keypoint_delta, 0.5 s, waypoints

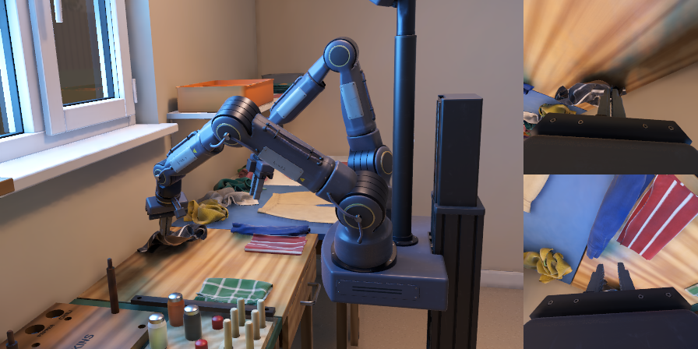R -38 441 1613, -25 97 6, 33 15 -93, 25. L -304 493 1438, -21 88 41, -89 0 -45, 2. Base. Camera 1353, -1 23 97, 100 4 0

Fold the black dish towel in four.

R500500500 L522486446497500497505500501 B500500500
